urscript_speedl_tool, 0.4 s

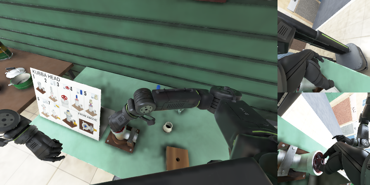R -93 479 188, -26 92 29, -76 -1 -65, 7, tips 13 25 104, 13 51 105, 5 38 53, -9 36 47, -18 35 42. L -322 495 95, 25 95 21, -65 1 76, 41, tips 12 -3 104, 13 -75 105, 5 -37 62, -8 -34 55, -18 -33 50. Base. Head -8 52. Camera 629, 0 79 62, 100 0 0

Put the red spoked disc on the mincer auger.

speedl(in_tool([0.000, 0.000, 0.000, 0.00, 0.00, 0.00]), a=5) # right
rq_move(195) # right
set_thumb([-0.001, -0.028, 0.001]) # right
set_index([-0.001, 0.030, 0.002]) # right
set_middle([0.000, 0.000, 0.006]) # right
set_ring([0.001, -0.001, 0.003]) # right
set_little([-0.001, 0.000, 0.003]) # right
speedl(in_tool([0.000, 0.000, 0.000, 0.00, 0.00, 0.00]), a=5) # left
rq_move(124) # left
set_thumb([0.000, 0.000, 0.000]) # left
set_index([0.000, 0.000, 0.000]) # left
set_middle([0.000, 0.000, 0.000]) # left
set_ring([0.000, 0.000, 0.000]) # left
set_little([0.000, 0.000, 0.000]) # left
set_base([0.000, 0.000, 0.000])
set_head([0.00, 0.00])
